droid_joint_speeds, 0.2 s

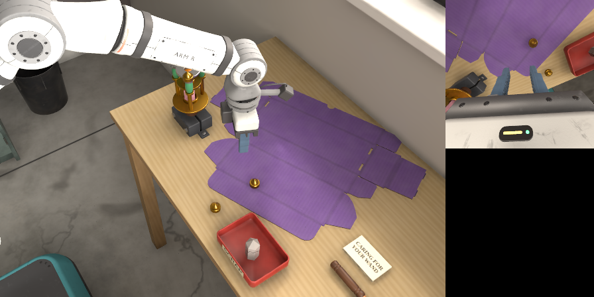R joints 18 52 69 0 59 9, 702 -213 131, 0 0 -100, -46 -89 0, 36. Torso joints 482. Camera 292 -730 926, 36 51 -78, 82 -58 -1

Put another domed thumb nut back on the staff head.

[0.17, 0.41, -0.30, 0.03, -0.09, -0.53, 0.67, 0.000]
